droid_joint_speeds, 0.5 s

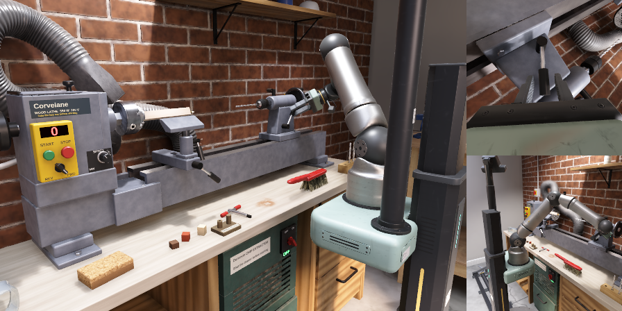R joints 27 37 -38 90 83 91 -82, 540 -328 296, 72 52 -45, -22 79 57, 38. Torso joints 455. Base. Camera -320 955 451, 68 -70 -23, -72 -69 -1

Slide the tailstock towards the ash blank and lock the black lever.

[0.00, 0.00, 0.00, 0.00, 0.00, 0.00, 0.00, 1.00, 0.000, 0.000, 0.000, 0.000]
